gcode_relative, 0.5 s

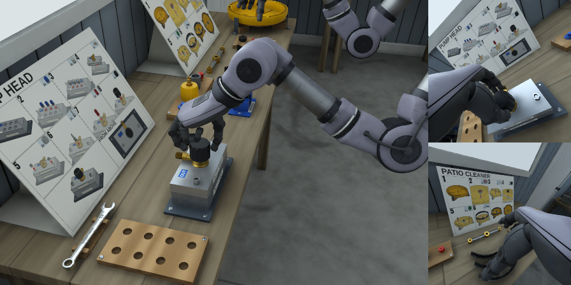R 554 -177 1076, 28 18 -94, 62 -78 3, 96, tips 15 -12 123, 26 105 124, 5 106 125, -16 106 122, -40 102 103. L 548 400 975, 0 0 -100, -100 -9 0, 47, tips 15 -16 124, 23 -77 125, 5 -78 125, -11 -40 66, -27 -38 59. Base. Camera 339 1052 1474, 21 -78 -59, -97 -26 0

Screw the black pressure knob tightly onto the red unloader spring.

T2 G91 G1 X-0.1 Y-0.2 Z0.0 A0.0 B0.0 C-6.3 S36.8
T2 M100 (thumb) 1.0 -3.1 0.1
T2 M100 (index) -0.4 2.3 0.0
T2 M100 (middle) 0.0 2.7 0.1
